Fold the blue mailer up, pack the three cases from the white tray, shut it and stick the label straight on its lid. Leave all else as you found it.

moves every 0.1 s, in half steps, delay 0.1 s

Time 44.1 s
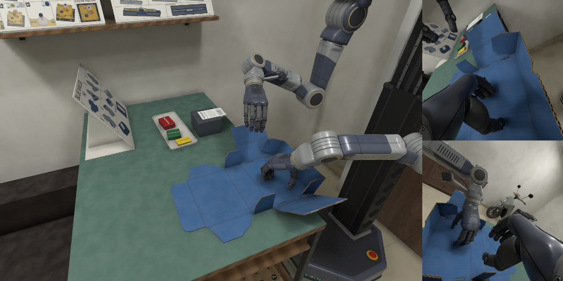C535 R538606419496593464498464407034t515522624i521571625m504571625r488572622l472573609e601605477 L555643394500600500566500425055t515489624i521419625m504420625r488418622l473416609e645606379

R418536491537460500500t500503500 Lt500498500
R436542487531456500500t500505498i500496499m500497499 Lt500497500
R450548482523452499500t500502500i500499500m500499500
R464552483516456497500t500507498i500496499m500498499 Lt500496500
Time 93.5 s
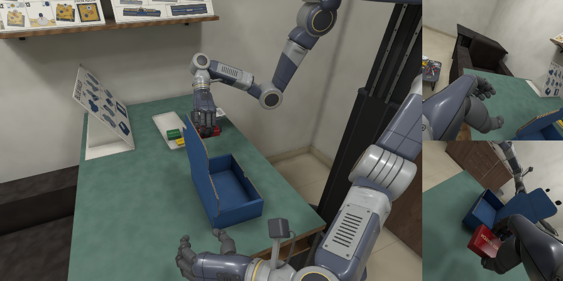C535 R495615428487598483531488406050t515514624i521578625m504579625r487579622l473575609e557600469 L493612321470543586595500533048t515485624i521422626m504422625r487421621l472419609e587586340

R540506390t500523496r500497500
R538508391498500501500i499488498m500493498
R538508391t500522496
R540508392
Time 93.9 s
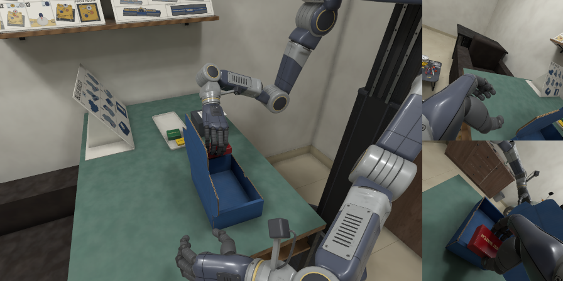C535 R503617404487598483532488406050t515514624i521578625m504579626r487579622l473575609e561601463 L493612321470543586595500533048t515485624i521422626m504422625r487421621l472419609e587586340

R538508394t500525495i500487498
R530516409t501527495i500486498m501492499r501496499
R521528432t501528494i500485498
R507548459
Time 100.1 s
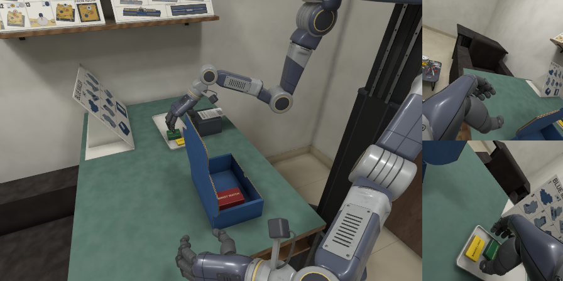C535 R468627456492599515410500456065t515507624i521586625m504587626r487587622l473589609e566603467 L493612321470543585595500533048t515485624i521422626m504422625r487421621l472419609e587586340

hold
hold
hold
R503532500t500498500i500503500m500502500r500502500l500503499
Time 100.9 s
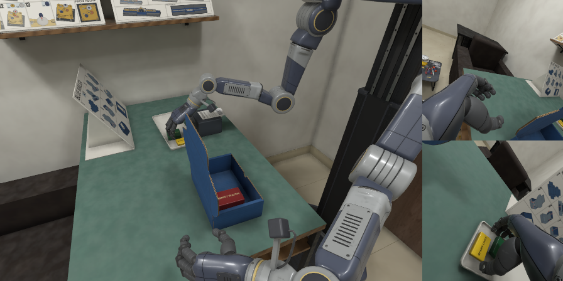C535 R468637456493598516410500457068t515505624i521589625m504588626r487589622l473591608e569604468 L493612321470543586595500533048t515485624i521422626m504422625r487421621l472419609e587586340

R501530502
R503518500
hold
hold
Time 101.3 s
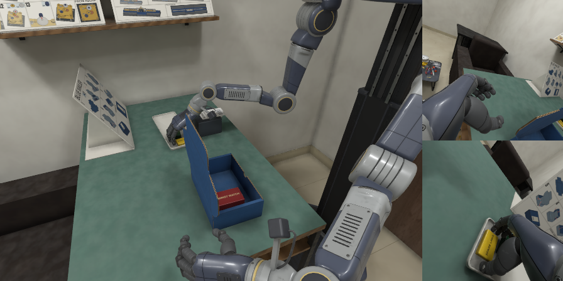C535 R467643456492598516410500457069t515505624i521589625m504589626r487589622l473592608e570604468 L493612321470543586595500533048t515485624i521422626m504422625r487421621l472419609e587586340

Rt500509500i501492500m500492500r500492500l500492501
Rt500505500i500498500m500499499r500495500l500494501
Rt501519499i500490500m500495499r500495500l500495500
Rt503534493i500482498m500491498r500496500l500497500
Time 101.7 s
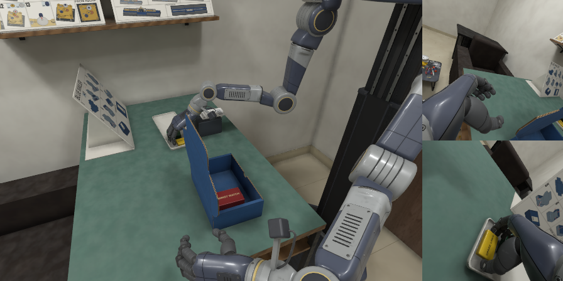C535 R467643456492598516410500457062t515509624i521587625m504585626r487586622l473587609e570605468 L493612321470543586595500533048t515485624i521422626m504422625r487421621l472419609e587586340

Rt504544486i500474496m500486497
Rt503540487m500485497
R503488503t503541486i499471495m500481497r500496500l500496500
R501464502t503539487i499472495m500482497
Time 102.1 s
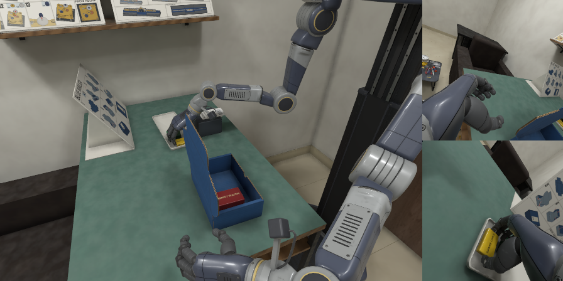C535 R468643456492598516410500457054t516517624i521585625m504586625r487580622l473583609e570605468 L493612321470543586595500533048t515485624i521422626m504422625r487421621l472419609e587586340

R503436495500496500500t502535490i500476497m500483498
R511418482500490500500t501529492i500480497m501487498
R526422459500478500500t500523495i500483499m501489499
R545442430500462500500t500518497i500486499m501490499
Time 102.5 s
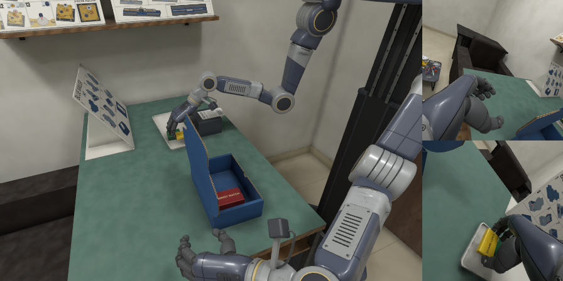C535 R469631454492598516411500454054t516516625i521585625m504585625r487577622l473579609e568604467 L493612321470543586595500533048t515485624i521422626m504422625r487421621l472419609e587586340

R551464422500454500500t500515498i500488500m500491499
R545476435500458500500t500514498
R538484452499456498500t501517497i500489499
R535488464499450498500t501524495i500486498m500491498
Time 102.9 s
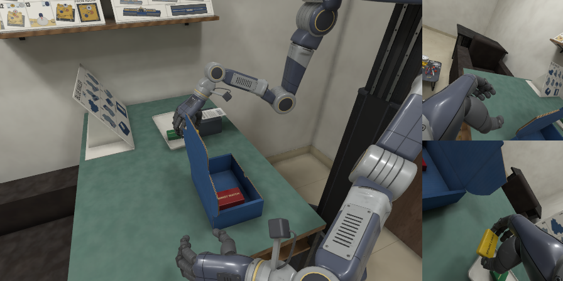C535 R478622439487598513429500430055t515514625i521583626m504584626r487577622l473579609e569604467 L493612321470543586595500533048t515485624i521422626m504422625r487421621l472419609e587586340

R534490476500442500500t502532492i500482497m500488497
R535494483499434498500t503535491i499481498
R536496487499428498500i499480498m500487498r500499500l500499500
R536498493499426498500i499480497
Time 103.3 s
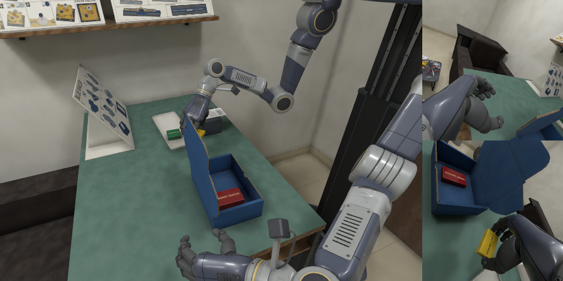C535 R486620432483598506466500406054t515515624i521583625m504584625r487577622l473579609e567604468 L493612321470543586595500533048t515485624i521422626m504422625r487421621l472419609e587586340

R536500490499432498500t502531492i500480497e470490496
R535500483500442500500t502529493i500481498
R536498472502454499500t502527494i500483498m501488498
R535498464502468499500t501525495i500484498m501489498
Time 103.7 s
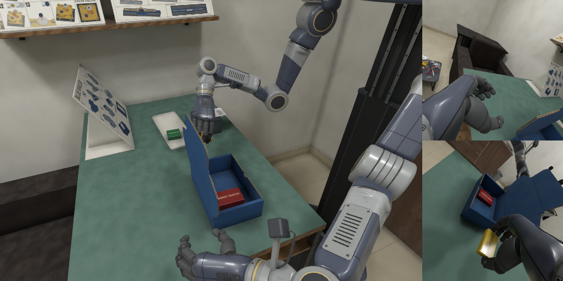C535 R493619429482598497517500401054t515515624i521584625m504584625r487576622l473578609e561602468 L493612321470543585595500533048t515485624i521422626m504422625r487421621l472419609e587586340

R538500449499482498500t501523495i500485498
R544500428t501522496i499486499
R552500413m500490498
R556500405500500500500
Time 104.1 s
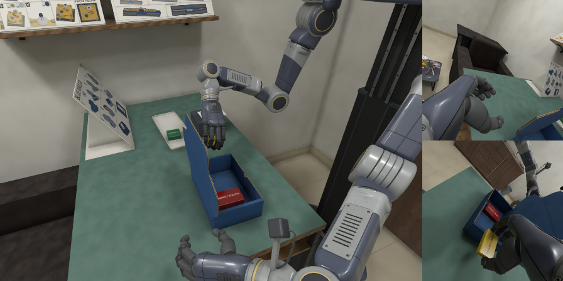C535 R502619417483598494532500405054t515514624i521583625m505584625r487576622l473578609e562602466 L493612321470543586595500533048t515485624i521422626m504422625r487421621l472419609e587586340

R549508416t502524496
R537526439t502527494i500485498m500489498
R523548465t502529494i500483498
R511564485t502530493m500488498
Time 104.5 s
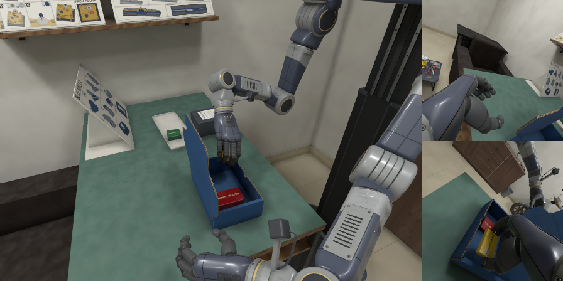C535 R511621400483598494532500405054t515514624i521583626m504584625r487576622l473578609e566603463 L493612321470542586595500533048t515485624i521422626m504422625r487421621l472419609e587586340

R504568499
R501560502
R500544503
R501530504t502529494
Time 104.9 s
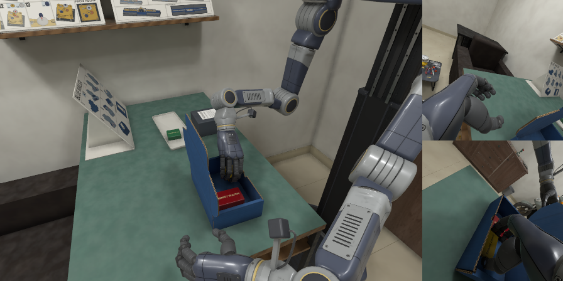C535 R513636397484598494532500405054t515514624i521583625m504584625r487576622l473578609e571605464 L493612321470543586595500533048t515485624i521422626m504422625r487421621l472419609e587586340

R501522502
R501518502t502527494i499484498m500489498
R501512502t502526495i499485498
R501506502t502525495m500490498
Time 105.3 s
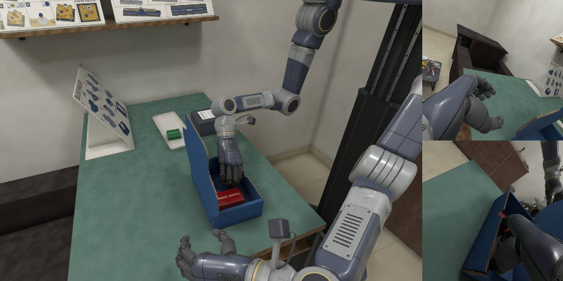C535 R513642397484598494532500405054t515514624i521583625m504583625r487576622l473578609e572605465 L493612321470543586595500533048t515485624i521422626m504422625r487421621l472419609e587586340

R501502502t502524496i500486499
hold
Rt501523496
Rt500512499i500493500m500495500
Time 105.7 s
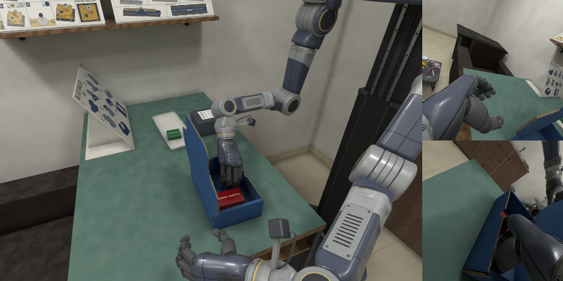C535 R513643397484598494532499405054t515514624i520583625m504583625r487576622l473578609e572605465 L493612321470543586595500533048t515485624i521422626m504422625r487421621l472419609e587586340

Rt500501500i499500500m500500501
Rt500499500i500502500m500502500r500502500l500502500
Rt500498500i500503500m500503500r500503500l500503500
Rt500497500i500504500m500504500r500505500l500505500
Rt500490500i500508500m500508500r500512500l500510500
Rt500490499i501509499m500509499l500507500
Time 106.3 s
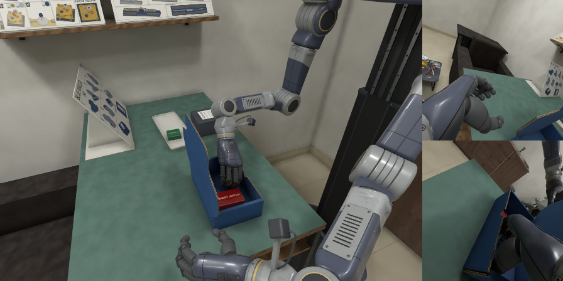C535 R513643397484598494532500405059t515511625i520585625m504586626r487579622l473581609e572605465 L493612321470543586595500533048t515485624i521422626m504422625r487421621l472419609e587586340

Rt500491499i501509499m500508499l500504500
Rt501494499l500502499
Rt501502500i500497501m500499500l500502499
Rt501513500i500491501m500495500
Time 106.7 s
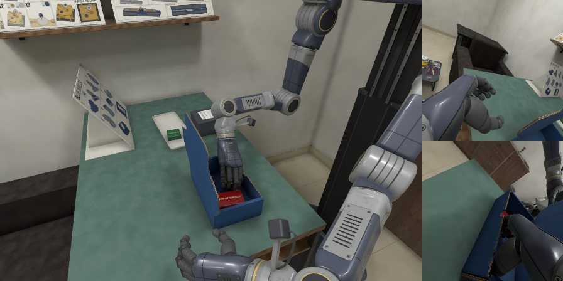C535 R513643397484598494532500405077t515503624i521595625m504595625r487590622l473589609e572605465 L493612321470543586595500533048t515485624i521422626m504422625r487421621l472419609e587586340

Rt501523499i500485501m500492500
Rt501529497i500483500m500491500l499504499
Rt499491500i500501500m500499500
Rt499485500
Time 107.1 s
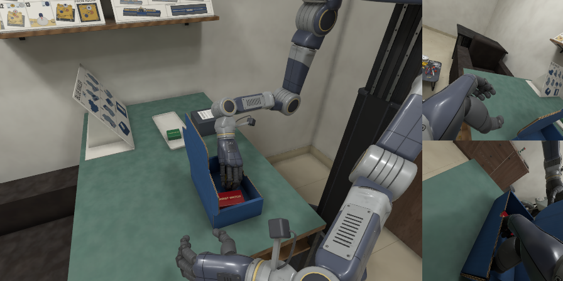C535 R513643397484598494532499405056t516517624i521587626m504588625r487590622l474588610e572605465 L493612321470543586595500533048t515485624i521422626m504422625r487421621l472419609e587586340

Rt499483500i500502500
Rt500492500
Rt501500500i501502499
R501486502
